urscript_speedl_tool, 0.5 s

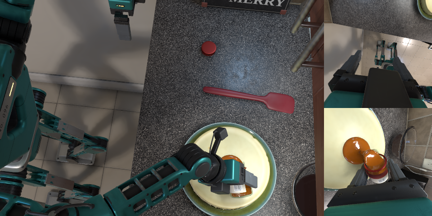R 198 915 146, 64 77 -9, 77 -64 -6, 59. L -81 726 507, 0 100 0, -12 0 -99, 94. Camera 1926, 0 94 35, 100 0 0

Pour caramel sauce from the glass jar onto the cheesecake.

speedl(in_tool([0.006, 0.006, -0.012, 0.21, 0.51, 0.42]), a=5) # right
rq_move(123) # right
speedl(in_tool([0.000, 0.000, 0.000, 0.00, 0.00, 0.00]), a=5) # left
rq_move(0) # left
